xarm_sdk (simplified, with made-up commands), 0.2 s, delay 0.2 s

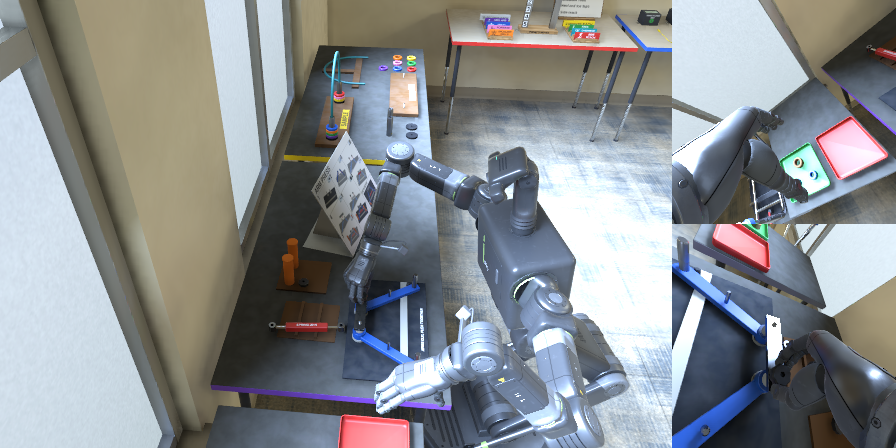R 462 -88 89, 0 0 -100, 63 78 0, 25, tips 15 26 124, 25 66 126, 7 67 125, -10 40 60, -21 40 54. L 451 460 371, 0 0 -100, -98 21 0, 96, tips 15 12 123, 21 -106 124, 4 -106 125, -13 -107 122, -28 -104 102. Base. Camera 664 1043 1313, -8 -77 -63, -99 10 0
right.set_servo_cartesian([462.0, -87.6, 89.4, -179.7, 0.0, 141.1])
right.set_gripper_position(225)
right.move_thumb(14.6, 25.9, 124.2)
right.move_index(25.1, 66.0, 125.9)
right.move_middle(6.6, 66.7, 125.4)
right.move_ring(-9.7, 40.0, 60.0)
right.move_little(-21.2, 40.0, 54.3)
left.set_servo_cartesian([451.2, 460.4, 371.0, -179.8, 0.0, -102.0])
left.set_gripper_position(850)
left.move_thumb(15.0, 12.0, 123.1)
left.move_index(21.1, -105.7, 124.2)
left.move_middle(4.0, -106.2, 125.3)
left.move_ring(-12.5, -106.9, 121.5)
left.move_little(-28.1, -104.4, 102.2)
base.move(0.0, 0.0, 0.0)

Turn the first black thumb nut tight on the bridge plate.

right.set_servo_cartesian([462.2, -88.2, 89.2, -179.8, 0.0, 97.9])
right.set_gripper_position(91)
right.move_thumb(18.6, 55.1, 113.1)
right.move_index(21.1, 48.1, 119.9)
right.move_middle(5.4, 51.6, 119.2)
right.move_ring(-9.7, 41.0, 57.0)
right.move_little(-21.2, 41.0, 52.3)
left.set_servo_cartesian([451.2, 460.2, 371.4, -179.8, 0.0, -102.0])
base.move(0.1, 0.1, 0.0)
